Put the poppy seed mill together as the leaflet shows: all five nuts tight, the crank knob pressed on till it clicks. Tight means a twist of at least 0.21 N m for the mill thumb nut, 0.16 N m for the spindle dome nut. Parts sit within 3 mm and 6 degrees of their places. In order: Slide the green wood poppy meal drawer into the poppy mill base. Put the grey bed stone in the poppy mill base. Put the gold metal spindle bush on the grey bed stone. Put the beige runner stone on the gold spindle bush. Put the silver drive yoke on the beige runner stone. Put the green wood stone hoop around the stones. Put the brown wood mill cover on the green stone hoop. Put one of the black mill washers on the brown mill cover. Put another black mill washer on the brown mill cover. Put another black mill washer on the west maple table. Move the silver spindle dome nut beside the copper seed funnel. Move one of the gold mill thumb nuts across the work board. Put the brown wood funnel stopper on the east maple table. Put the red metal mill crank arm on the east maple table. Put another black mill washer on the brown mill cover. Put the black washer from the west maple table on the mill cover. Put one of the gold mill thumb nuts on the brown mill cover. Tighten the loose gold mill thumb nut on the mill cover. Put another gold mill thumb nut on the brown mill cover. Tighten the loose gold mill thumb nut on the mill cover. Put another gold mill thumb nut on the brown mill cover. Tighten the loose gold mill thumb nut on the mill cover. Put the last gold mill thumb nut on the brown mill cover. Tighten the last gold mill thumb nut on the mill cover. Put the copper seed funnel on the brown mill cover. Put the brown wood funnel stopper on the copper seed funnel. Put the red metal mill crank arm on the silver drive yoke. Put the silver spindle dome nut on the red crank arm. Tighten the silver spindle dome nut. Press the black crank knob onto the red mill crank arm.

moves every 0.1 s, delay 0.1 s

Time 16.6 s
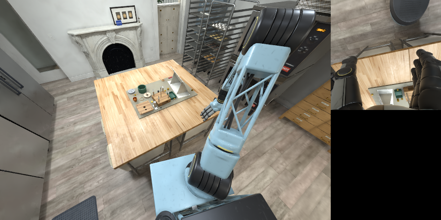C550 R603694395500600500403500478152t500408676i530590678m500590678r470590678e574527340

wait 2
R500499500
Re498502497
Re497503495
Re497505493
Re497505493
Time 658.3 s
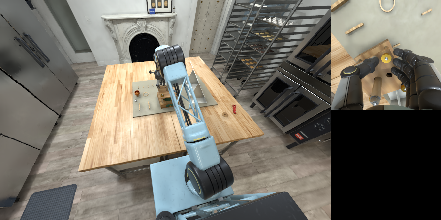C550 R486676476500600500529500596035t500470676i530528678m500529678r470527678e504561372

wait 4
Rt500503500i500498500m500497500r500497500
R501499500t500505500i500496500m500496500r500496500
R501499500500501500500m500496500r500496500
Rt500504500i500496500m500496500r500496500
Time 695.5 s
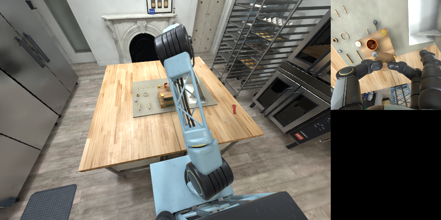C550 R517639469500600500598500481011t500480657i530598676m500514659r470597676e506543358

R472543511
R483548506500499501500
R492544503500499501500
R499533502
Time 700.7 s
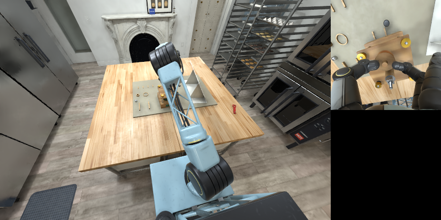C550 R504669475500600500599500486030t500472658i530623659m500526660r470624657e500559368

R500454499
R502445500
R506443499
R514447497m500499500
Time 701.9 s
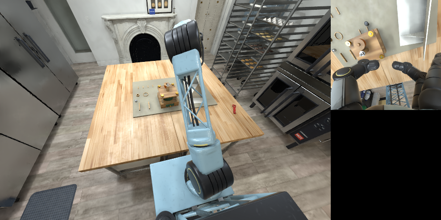C550 R540634467499600500598501482031t500472658i530625657m500526660r470625657e516539357

R556512487500502499500
R555511487500502499500
R554512488
R555512488500502500500
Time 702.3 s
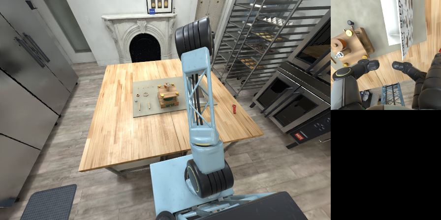C550 R564639461500600500598500480031t500472658i530625657m500526660r470625657e525537358

R555512488500502500500
R556512487500502499500
R555512487500502499500
R555512487500502500500
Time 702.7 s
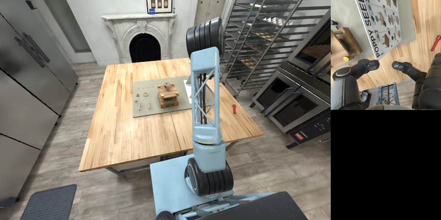C550 R587644456500600500597500477031t500472658i530625657m500526660r470625657e535538360

R555512487500502500500
R555512488
R555512488500502499500
R555512488
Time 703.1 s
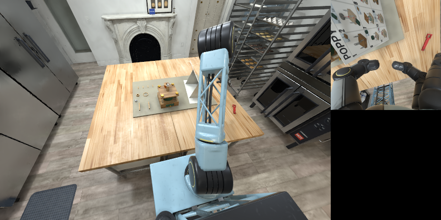C550 R610649451499600500597500475031t500472658i530625657m500526660r470625657e546540362

R555512487500502500500e527512508
R555512487501502500500e528513508
R555512487501502499500
R555512487500502499500
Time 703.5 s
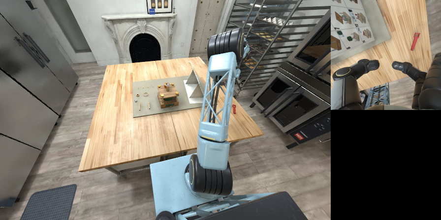C550 R634655445499600500596501472031t500472658i530625657m500526660r470625657e559546366

R555512487500502500500
R554514488500502500500
R554516487
R551522488501502499500
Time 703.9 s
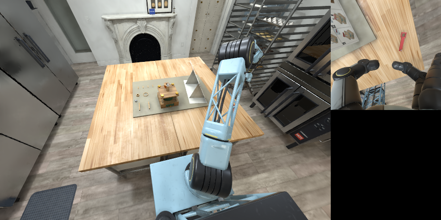C550 R657660440499600499595500470031t500472658i530625657m500526660r470625657e573553368

R547529489
R539538491
R531546493500501500500
R521552495
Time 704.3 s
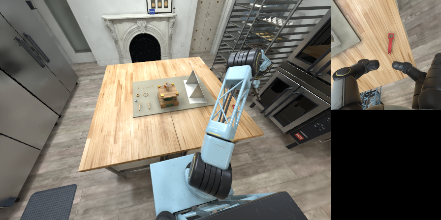C550 R676674436499600500595500468031t500472658i530625657m500526660r470625657e588564370

R513555497501501499500
R505555499
R500555499
R499548500
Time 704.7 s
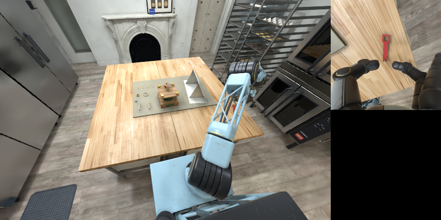C550 R681697435499600500594500467031t500472658i530625657m500526660r470625657e596578374

R499535500
R499520500
R499508500
hold
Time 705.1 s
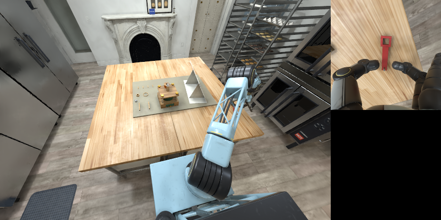C550 R681710435500600500594500467031t500472658i530625657m500526660r470625657e598586376

hold
hold
hold
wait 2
R500509500e498507503
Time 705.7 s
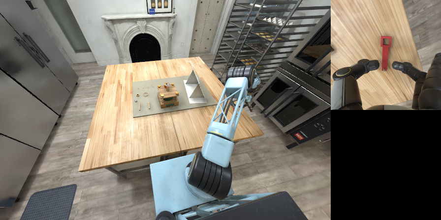C550 R681710435500600500594500467031t500472658i530625657m500526660r470625657e598586376

R500519500500501500500
R499524500
R499522500
R499517499
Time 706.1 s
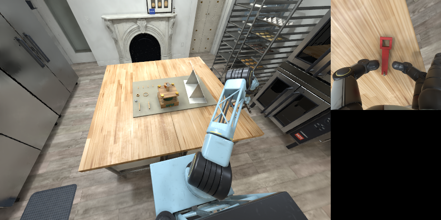C550 R681716435500600500594500466031t500472658i530625657m500526660r470625657e598590377

R500513499
hold
R500501500
Rm500501500
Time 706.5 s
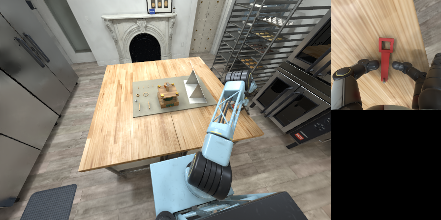C550 R681722435500600500594500466031t500472658i530625657m500526660r470625657e599594378

hold
Rt500502500m500498500
Rt500505500m500495500
Rm500495500
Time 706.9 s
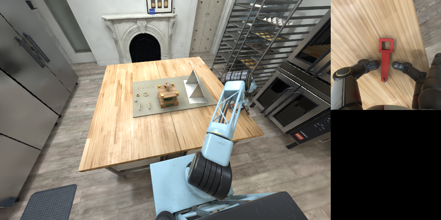C550 R680722435500600500594500466029t500473658i530625657m500525660r470625657e599593378

Rt500504500m500495500
Rt500503500m500495500
Rt500503500m500495500
Rt500503500m500495500
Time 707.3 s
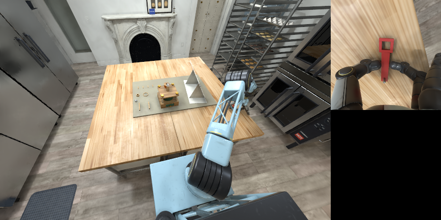C550 R681722435500600500594500466019t500477658i530625657m500519660r470625657e599593378

Rt500499500m500499500
Rt500502498i500498501m500495497r500497502
Rt500505496i500495505m500490494r500493506
Rt500508496i500491507m500487493r500493506
Ri500491507m500489494r500492506
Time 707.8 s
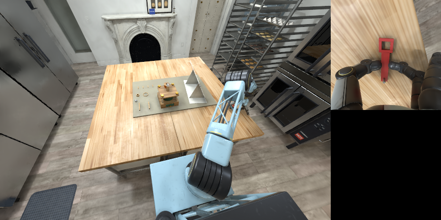C550 R681722435500600500594500466014t500478657i530620661m500516659r470620660e599593378

Rt500508497i500492506m500488495r500492506
Ri500492505m500488494r500492506
Rt500506497i500493505m500491496r500492505
Rt500504499i500495503m500495498r500492505
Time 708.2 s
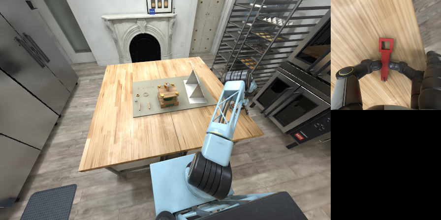C550 R681721435501600500594499466013t500479658i530610668m500515659r470615665e599593378

R499499500t500504498i500497502r500492505
R499495500i500500499m500494497r500493505
R498491500t500506498i500499500m500492497
R499486500t500506497i500498501m500491496r500495503
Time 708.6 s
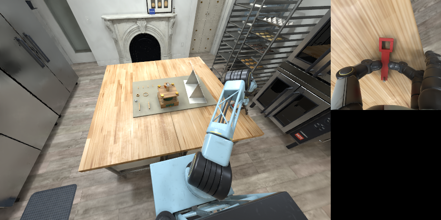C550 R681720435501600500594499466013t500479658i530608669m500515660r470608670e599592378

R500475500t500507497i500495503m500490496
R500463500t500507496i500495503m500489494r500497501
R500451500t500508496i500495503m500488494r500497502
R500445500t500509496i500495502m500487493r500496502
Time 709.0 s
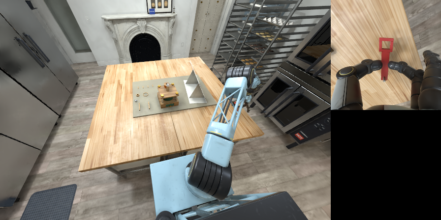C550 R680708435500600500594500466012t500479658i530604672m500515660r470603672e597586376

R499442500i500496502m500486493r500496502
R496442500499499501500t500509495i500496502m500486492r500496502
R486447503499494501500i500496502r500496502
R474454506500489500500
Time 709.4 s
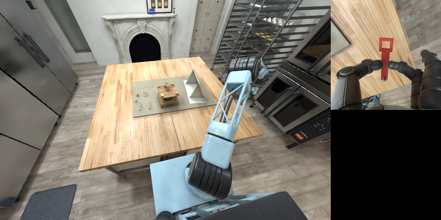C550 R679684435500600500595500468012t500480659i530599674m500515660r470599674e594573372

R459465509500485500500e469469495
R450473510499482500500i500498501r500498501
R446479511499480500500
R447480511499480500500
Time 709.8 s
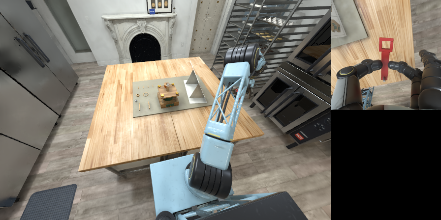C550 R662670438500600501600500490012t500480659i530596676m500515660r470596676e582559369

R447480510499480500500
R446480510499480501500
R446481511500480501500
R447481510500480500500
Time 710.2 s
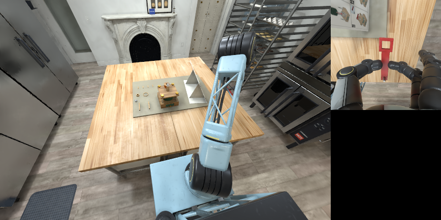C550 R639662443500600500598500520012t500480659i530595676m500515660r470595676e569548365

R446480510499480500500
R446480511499480501500
R447480511500480501500
R447481510500480501500
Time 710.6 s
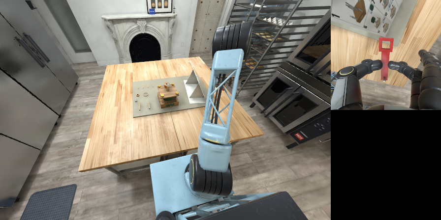C550 R616654447500600500588500548012t500480659i530595676m500515660r470595676e559540360

R446480510499480500500
R446480511499480500500
R447481511500480500500
R448481510500480501500
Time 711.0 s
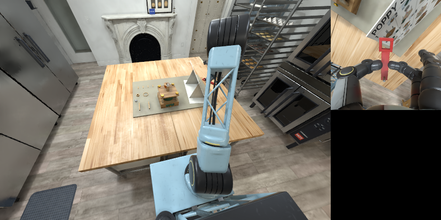C550 R594645452500600500569500572012t500480659i530595676m500515660r470595676e550534355

R446481510500480501500
R447480511500480500500
R446480510500480500500
R446481510499480500500
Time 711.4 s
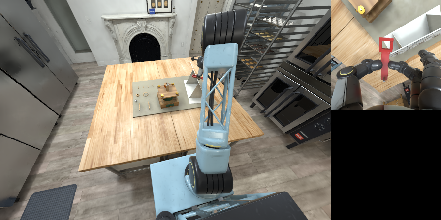C550 R571637456501600501545499590012t500480659i530595676m500515660r470595676e543530352

R447481510499480501500
R447481511500480501500
R447481510500481500500
R446480510500480500500
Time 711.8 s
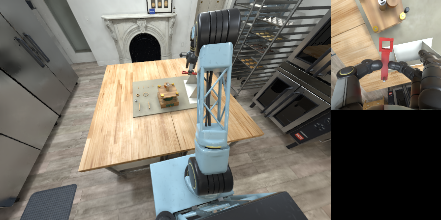C550 R548629461500600500516500599012t500480659i530595676m500515660r470595676e537530350

R446481510500480501500
R448485510500480501500
R453500509500482500500
R459519508500485500500
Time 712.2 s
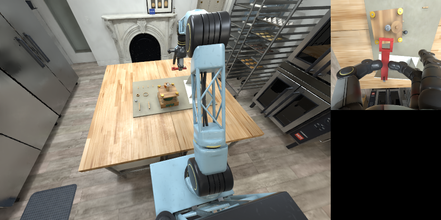C550 R526622465500600500487500599012t500480659i530595676m500515660r470595676e531531352

R476540505500491500500e488512512
R492551502e492512511
R500555500e496512512
R502552500
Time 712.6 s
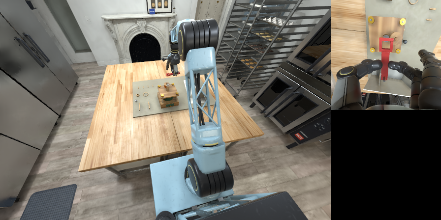C550 R517639467501600500476500597012t500480659i530595676m500515660r470595676e526536357

R501541500
R501528499
R501513499
R500504499
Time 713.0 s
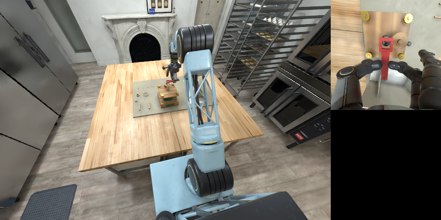C550 R517655467500600500476500597012t500480659i530595676m500515660r470595676e525541361

hold
hold
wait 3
R501505502500498501500
R501510503500497502500
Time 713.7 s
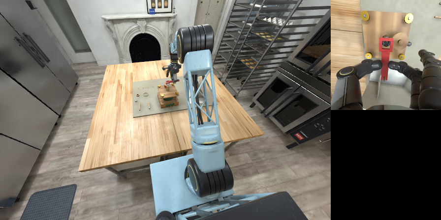C550 R517656467500600500476500597012t500480659i530595676m500515660r470595676e525541361

R501512502
R500510500
R499506499
hold
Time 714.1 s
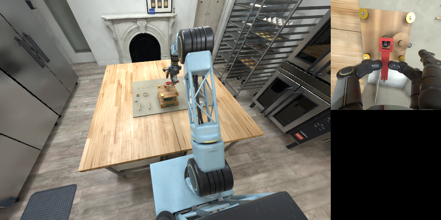C550 R517660468498600500474500596012t500480659i530595676m500515660r470595676e526543363

hold
hold
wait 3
R500500500
R500501499
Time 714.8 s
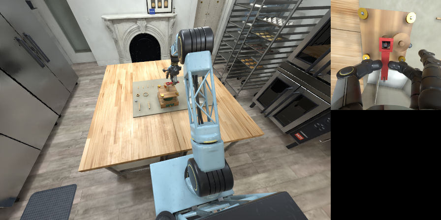C550 R517661468498600500474500596012t500480659i530595676m500515660r470595676e526543363

R500503499
R500503499
R500503500
R500503500
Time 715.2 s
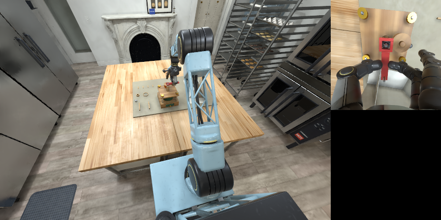C550 R517662467499600500474500596012t500480659i530595676m500515660r470595676e526543364

R500503500
hold
R500500500500499500500
hold
